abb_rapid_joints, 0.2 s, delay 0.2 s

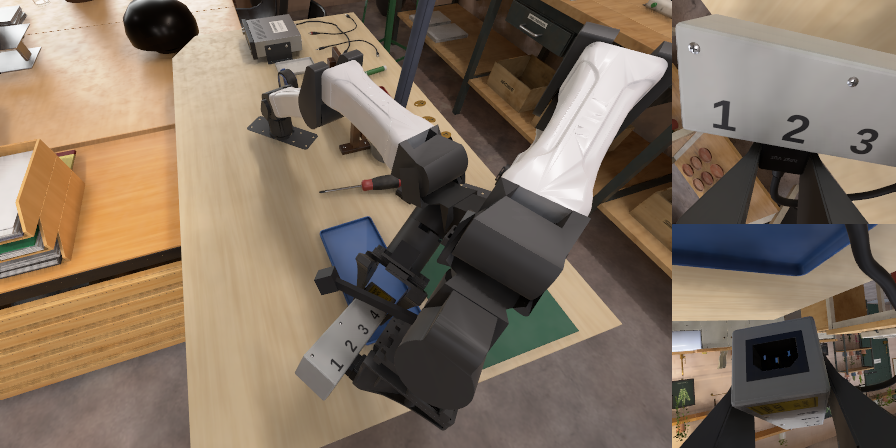R joints 60 62 31 61 147 55, 447 126 84, 84 -22 -49, 20 98 -9, 50. L joints 12 27 77 50 90 92, 541 154 121, 44 -9 -90, -88 15 -44, 29. Camera 617 153 553, -51 -26 -82, -45 89 -1
T_ROB_R: MoveAbsJ [60.2,61.9,31.3,61.5,147.3,54.7], vmax, fine, tool0;
T_ROB_R: g_MoveTo 49.9;
T_ROB_L: MoveAbsJ [11.8,26.7,76.6,50.2,90.0,91.9], vmax, fine, tool0;
T_ROB_L: g_MoveTo 29.1;

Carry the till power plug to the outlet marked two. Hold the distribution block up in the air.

T_ROB_R: MoveAbsJ [60.3,62.2,30.7,63.2,147.7,55.3], vmax, fine, tool0;
T_ROB_R: g_MoveTo 39.7;
T_ROB_L: MoveAbsJ [12.5,26.7,76.6,50.1,90.1,92.0], vmax, fine, tool0;
T_ROB_L: g_MoveTo 19.1;
